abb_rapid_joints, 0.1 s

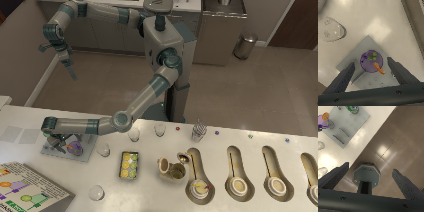R joints 112 12 -90 79 -70 98 -111, 622 0 396, 0 0 -100, 0 -100 0, 128. L joints 80 32 -71 56 75 -96 -47, 774 339 145, -1 0 -100, 93 35 -1, 96. Torso joints 845. Base. Camera 471 919 1202, -23 -50 -83, -92 40 1
T_ROB_R: MoveAbsJ [112.1,12.2,-90.4,79.5,-69.7,98.0,-111.3], vmax, fine, tool0;
T_ROB_R: g_MoveTo 128.0;
T_ROB_L: MoveAbsJ [79.7,31.5,-71.3,56.2,75.3,-96.1,-46.8], vmax, fine, tool0;
T_ROB_L: g_MoveTo 96.1;
Set_torso [844.9];
Set_base [0.0,0.0,0.0];

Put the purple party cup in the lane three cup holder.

T_ROB_L: MoveAbsJ [79.4,31.0,-71.2,55.4,74.8,-95.3,-47.0], vmax, fine, tool0;
